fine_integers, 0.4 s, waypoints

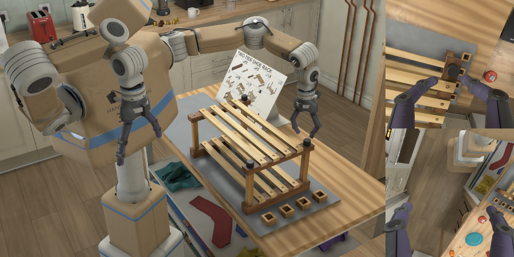R 284 -200 526, 0 0 -100, 0 100 0, 126, tips 0 -74 146, 0 74 147. L 472 456 275, 6 0 -100, 99 -13 6, 40, tips 0 28 146, 0 -28 146. Base. Camera 975 -862 1161, -52 67 -53, 81 59 -5
28403,-19984,52636,-18,-31396,-18,12610,0,-7441,14611,0,7366,14673,47179,45568,27505,23343,20463,738,3976,0,2829,14616,0,-2808,14648,0,0,0

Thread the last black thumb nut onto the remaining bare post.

28316,-19898,52664,-18,-31413,-19,12610,0,-7436,14613,0,7360,14675,44915,45059,28427,15630,25402,1419,3981,0,2903,14525,0,-2808,14641,46,-21,-3
